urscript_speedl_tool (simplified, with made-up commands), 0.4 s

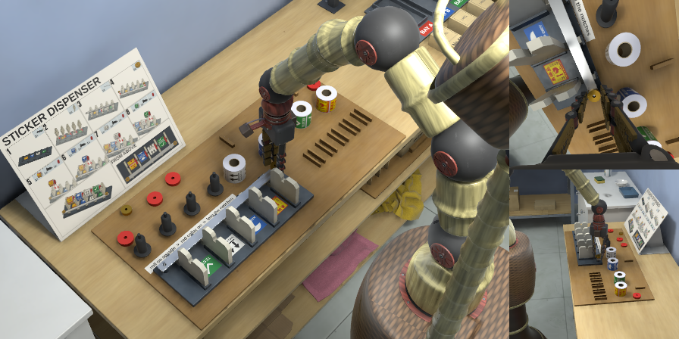R 45 1419 1133, 0 100 0, -47 0 88, 29. Base. Camera 1492, 0 79 62, 100 1 0

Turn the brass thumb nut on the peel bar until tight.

speedl(in_tool([-0.001, 0.001, 0.001, 0.00, 0.01, -1.30]), a=5)
rq_move(177)
set_base([0.000, 0.000, 0.000])
